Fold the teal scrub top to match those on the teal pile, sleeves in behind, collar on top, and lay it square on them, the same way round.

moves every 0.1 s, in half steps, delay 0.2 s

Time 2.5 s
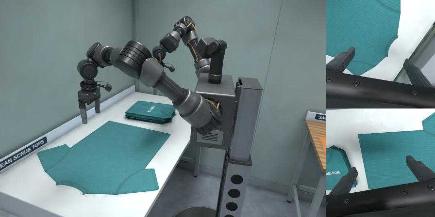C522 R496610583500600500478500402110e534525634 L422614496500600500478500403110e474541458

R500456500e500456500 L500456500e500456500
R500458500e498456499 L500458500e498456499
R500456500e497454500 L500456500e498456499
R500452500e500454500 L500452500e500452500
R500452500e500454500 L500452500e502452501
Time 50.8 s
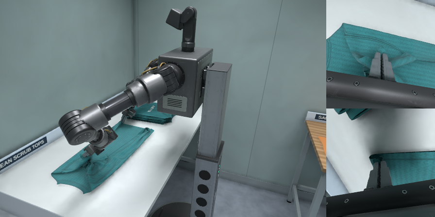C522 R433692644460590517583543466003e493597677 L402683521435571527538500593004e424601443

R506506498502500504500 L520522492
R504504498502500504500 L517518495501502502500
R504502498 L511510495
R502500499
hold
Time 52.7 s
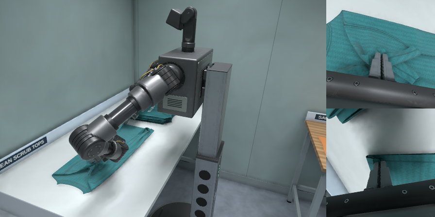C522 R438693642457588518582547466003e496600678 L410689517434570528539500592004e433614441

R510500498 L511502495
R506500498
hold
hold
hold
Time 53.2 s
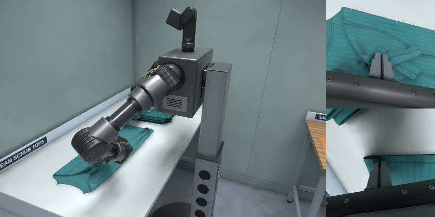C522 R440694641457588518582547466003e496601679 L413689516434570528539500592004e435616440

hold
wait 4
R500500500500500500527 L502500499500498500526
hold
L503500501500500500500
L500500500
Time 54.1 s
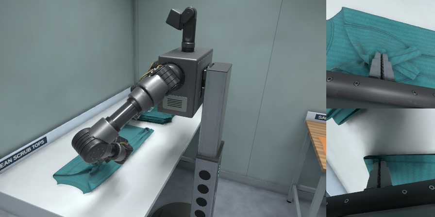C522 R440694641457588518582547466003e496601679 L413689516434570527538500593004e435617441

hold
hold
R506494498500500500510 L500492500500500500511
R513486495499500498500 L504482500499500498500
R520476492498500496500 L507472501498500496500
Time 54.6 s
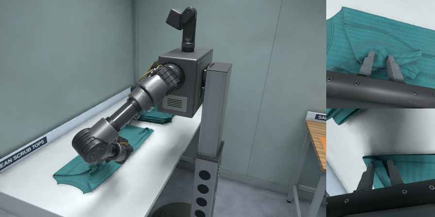C522 R440694641457588518582547466037e496601679 L413689516434570528538500592036e435617441

R527470491498500494500 L508470499498500494500
R522470491499492492500 L505472507497500493500
R510474494501482487500 L501478513496500491500
R498478496502476484500 L497482519496502491500e462440503
R496484500503480486500 L495486515496500491500e457430507
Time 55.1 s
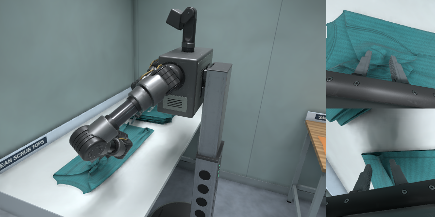C522 R445687638460590516585543468040e496598680 L415683516437573526538500592040e434614439

R496488500503484490500 L497490510496500491500e457432516
R497488499501486491500 L504490509498500490500e456438529
R499488498501486491500 L504490505496500491500e454448545
R499486498503484490500 L500488506495500489500e448448567
R497486499502482488500 L492486506494500490500e447448580
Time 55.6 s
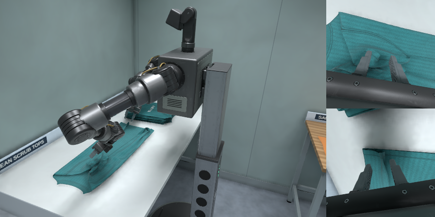C522 R445684638468594512592534483040e494592680 L414679520442577525539499592040e424599442

R496484500502480488500 L486484508493498488500e452450583
R496482500503478486500 L486482512491498484500e460450581
R497478497504474483500 L487476521490498480500
R497474497505470481500 L486472523490498480500
R495474498503468481500e474460485 L487470525490498480500
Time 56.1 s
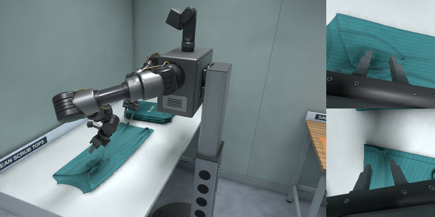C522 R444680638476597509597524500040e491587679 L412675523450584522539499592040e413587458

R496474500502468480500e473462481 L488472524490500480500
R496474500504470479500 L490472523492500482500
R497474499505470481500 L491476521493500483500
R496474500503470481500 L492480518495500487500
R497482499501480487500 L496488510
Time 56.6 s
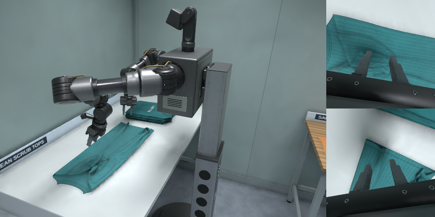C522 R443673637490599508596507527040e484579675 L409668529464592515538500592040e408575470

R498492501501490493500 L500494504498500496500
hold
hold
hold
R498500496 B500500499
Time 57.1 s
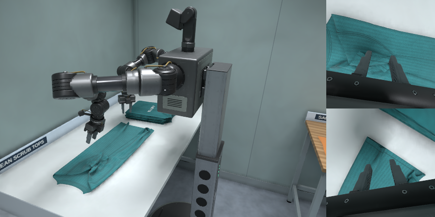C522 R442671637497600508592500539040e481575672 L408665531469594513538500592040e408572472

L500500504 B500500496
R496500495 L499500509500502500500 B500500492
R493500494500498500500 L499500513 B500500489
R492500491 L500500515500502500500 B500500486
R488500488500496500500 L500500515500502500500 B500500483
R484500483500494500500 L499500513500504500500 B500500481
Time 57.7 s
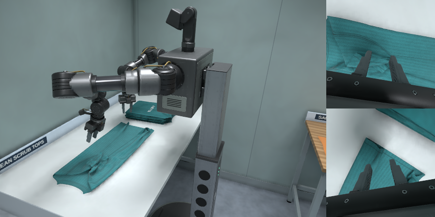C522 R443671638497600508593500537040e483576672 L408666535469594514541500591040e406572476

R479500479500494500500 L501500511 B500500480
R477500475500492500500 L500500509 B500500478
R473500473500492500500 L502500508500502500500 B500500477
R472500472499492503500 L501500506 B500500476
R470498470499492503500 L500500504 B500500477
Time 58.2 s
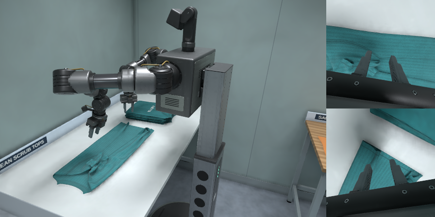C522 R446671641498600508594499535040e487576672 L408666547470594517549500587040e402572488

R471498468500492500500 B500500477
R470498469500490500500 L500498500 B500500478
R469500468500490500500 L500498496 B500500479
R470500471500492500500 L499500494 B500500482
R473500472500492500500 L499500491500498500500 B500500485
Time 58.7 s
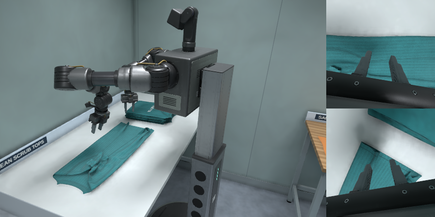C522 R447670641497600508594500534040e492576669 L409666560472594519557500583040e398572501

R475500473500492500500 L499500488 B500500487
R477500477500494500500 L499500488500498500500 B500500490
R482500481500494500500 L498500487500498500500 B500500494
R485500486 L498500487500496500500
R489500488501496502500 L498500484
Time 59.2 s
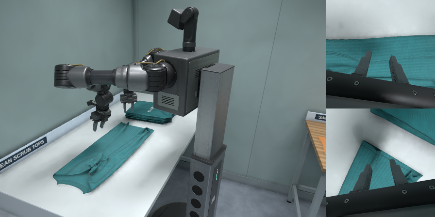C522 R445671640497600508593500536040e493577665 L410666565473594520560500580040e396572506

R490498490 L498500487
R495498493500498500500 L499500491500498500500
R498500497 L499498496
hold
R500500500
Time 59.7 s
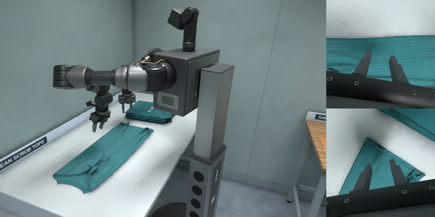C522 R443670638497600508592500538040e491577662 L409666562473594520559500581040e396572504

hold
hold
hold
R500502500 L500502500
R500514500e500514500 L500514500e500514500
R500532500e500532500 L500532500e500532500
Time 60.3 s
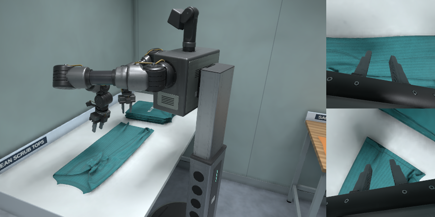C522 R442670637497600508592500538040e491577662 L409665562473594520558500581040e396572504

R500548500e500548500 L500548500e500548500
R500554500e500554500 L500554500e500554500
R500554500e500554500 L500554500e500554500
R500546500e500548500 L500546500e500546500
R500528500e501532502 L500528500e500532500
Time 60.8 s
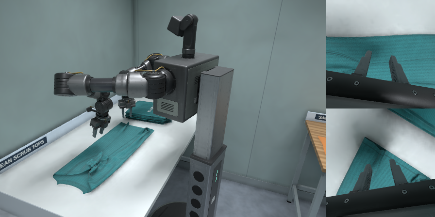C522 R442680637497600508592500538040e491585662 L409675562473594520558500581040e396580504

Re501512502
hold
hold
L502504499
R500502500
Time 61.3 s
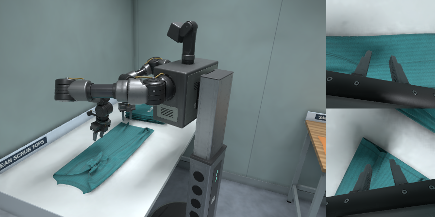C522 R442685637497600508592500538040e491591662 L409680562473594520558500581040e396587504

L501500502
R500502500500496500500 L515496504499498498500
R498500501500492500500 L533494508498496497500
R498500501499488498500 L549492517498496497500
R497500502499488498500 L557492521497494495500
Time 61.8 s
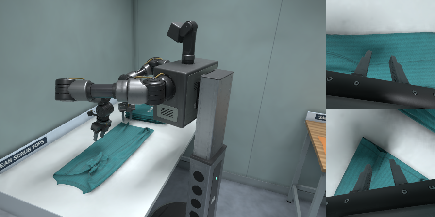C522 R442686637497600508592500540040e491592662 L411680562473594519558500582040e396587505

R495502503499486498500 L563492524497492495500e513486584
R495502503499484498500 L566492527495492493500e520472597
R497500502497482500500 L571492531495492493500e530466604
R497500502497482500500 L573494534497490492503e534474599
R495500503499480498500 L574494538497490492500e542474600
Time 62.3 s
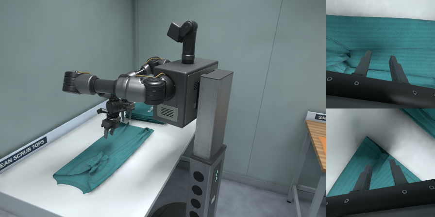C522 R441686638497600507586499551040e490591661 L425678568476596515553499585040e399584523

R494502502499480498503 L575496540494490492500e548472598
R493502500499480498500 L573498544494490492500e551480592
R492500503499480498500 L574496548496490491500
R494502502499478498500 L572498552496490491500
R494502502497478500500 L567500553496490491500
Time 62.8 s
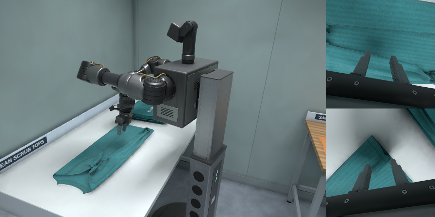C522 R440686638498600505577499564043e490591661 L443677578481598510545499589043e409577547

R494500502497478500500 L564500555496492491500
R493500505499478498500 L561500558496494491500
R494500502499478498500 L556502561496496491500
R494502502499480498500 L552506563496498491500
R494502502499480498500 L550510563497500492500e546512544
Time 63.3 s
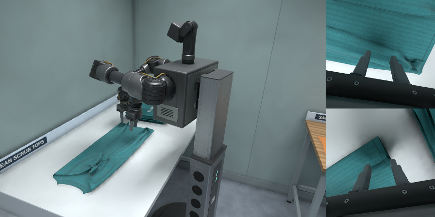C522 R438686639498600503563499578043e489590660 L460677591488599505538500592043e420578562

R494502502499480498500 L547512562497500492500e546514541
R495500503497482500500e496500498 L544514562498500494500e544514538
R497500502497482500500e500500500 L541514561497500492500e542518534
R497500502499484498500 L536512558498500494500
R496502501499486498500 L531514554500500493500
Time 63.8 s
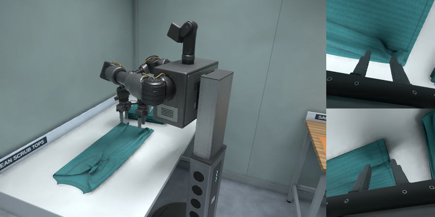C522 R437687640499600501549500587043e488589659 L471680607495600502538501593043e431582573

R496500501499488498500 L526512547501500494500
R497500500499488498500 L521512544499500496500
R497500500500492500500 L514508530
R498500501
hold
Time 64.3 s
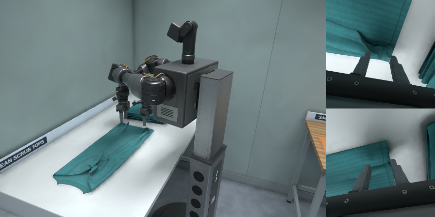C522 R436687640500600500538500592043e487589657 L478683619500600500538500593043e441586579

hold
hold
R498498501 L514500492500500500497
R497498502 L527502483500500500492
R494496502 L540504477
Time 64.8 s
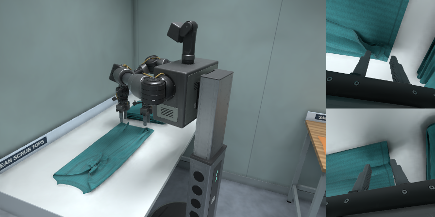C522 R436687640500600500538500592043e487589657 L478683620500600500538500593043e442587580

R492496503 L539508475500500500487
R490494503 L535512477
R489494505 L529518479499500498492
R488494504 L521528485
R489494505 L516536488500500500495
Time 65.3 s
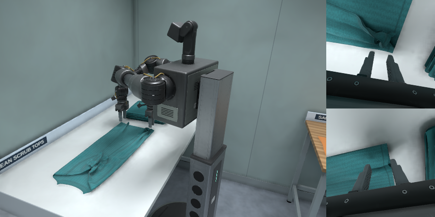C522 R434686641500600500538500592043e486589656 L487685615500600500538500593022e444589581

R488494504 L511540492
R489494505 L504536495
R488494504 L493524500e495528493
R490494503 L485510506e487522489
R490494503 L477502509
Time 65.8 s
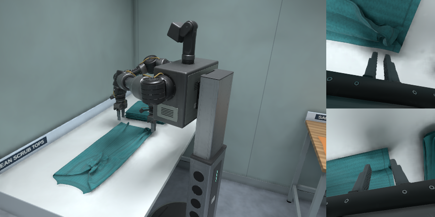C522 R431685642500600500538500592043e485588654 L490694612500600500538500593016e446596582

R491494504 L475500513
R492496503 L470502514
R494496502 L470502514
L466502514
L464502516
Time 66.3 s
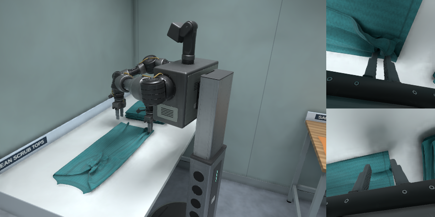C522 R429683643500600500538500592043e484588652 L484695615500600500538500593016e444598580

R500500500 L460502519
L456502521
L456502521
L458502520
L464500518
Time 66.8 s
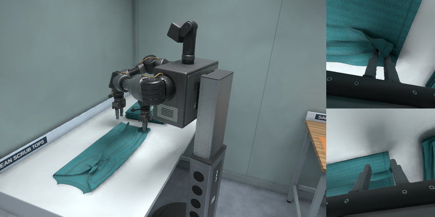C522 R428683643500600500538500592043e484588652 L474695619500600500538500593016e441597578

L472498515500500500511
L482484516
L489468513500500500517
R506502498 L499462508
R509506496 L504468502500500500505
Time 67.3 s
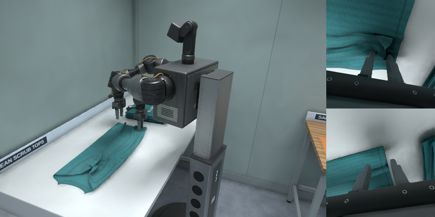C522 R428683643500600500538500592043e484588652 L467694624500600500538500593033e440596578

R514510492 L513476498
R514510492 L520482493500500500504
R517510493 L529488492
R517510493 L535490490500500500503
R517510493 L535494490
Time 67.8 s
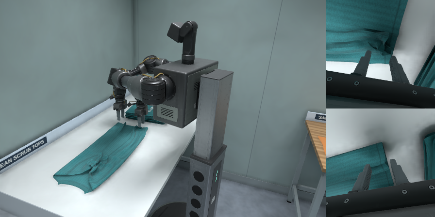C522 R431685642500600500538500592043e485588654 L470687624500600500538500593042e439591578

R513508494 L532496490
R508504497 L520498493
hold
hold
hold
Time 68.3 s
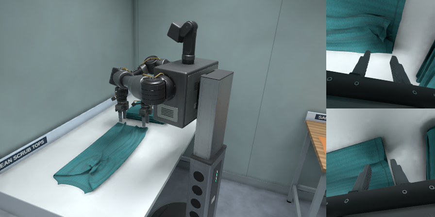C522 R434687641500600500538500592043e486589656 L476686622500600500538500593045e441591579

R489504498 L500508503500500500497
R478506496500500500497 L498516504500500500495
R469512498 L499522506
R467516499 L496524505500500500496
R473522500 L499528506
R480524499 L500530503
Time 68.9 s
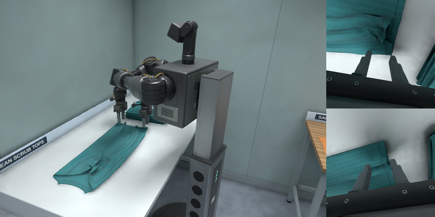C522 R431688640500600500538500592040e484591652 L476688622500600500538500593040e442593580

R488530501 L501532502
R494532499 L500530500
R498532501500500500497 L500526500
R498526501 L500520500
R498514501
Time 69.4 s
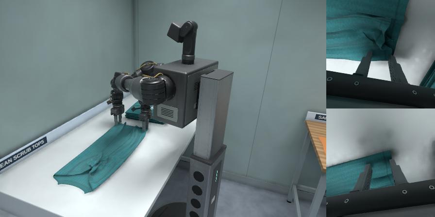C522 R426695640500600500538500592040e481597645 L476696623500600499538500593038e444598580

R502508499
hold
R500508500
hold
hold
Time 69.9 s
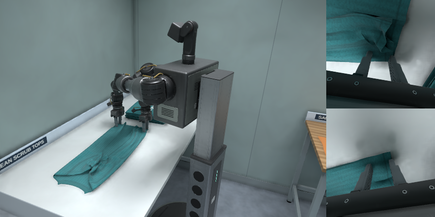C522 R426697641500600500538500592038e481599643 L476698623500600500538500593037e445600580

hold
R500508500500500500496 L499506498500500500496
hold
L497506500500500500497
R502508499500500500497 L498506501
hold
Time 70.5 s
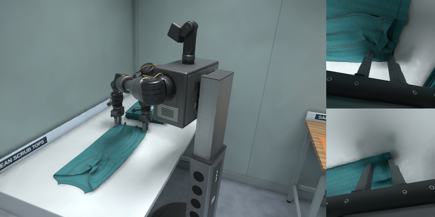C522 R426697641500600501538500592034e480599643 L476698623499600500538500593034e445600580

hold
R500508500499500498497 L498506501499500498497
hold
L499506498
R500508500497498500494 L499506498500500500495
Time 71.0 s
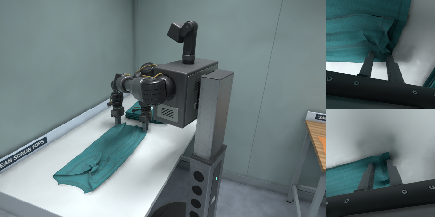C522 R426697640500600501538499592029e481599643 L476698623500600500538500593028e445600580

hold
R503508500500500500495 L498506501500500500494
hold
R502508499500500500493 L497506500499500498494
hold
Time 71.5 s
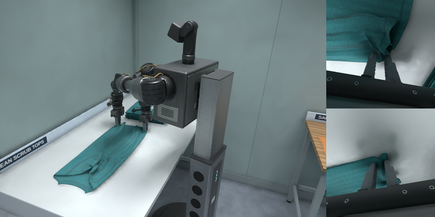C522 R426697641500600500538500593019e481599643 L476698623500600500538500593018e445600580

L497506500500500500497
R500508500499500498500
R500508500499500498494 L499506498500500500494
R500508500499500498494 L500506500499500498494
L498506501
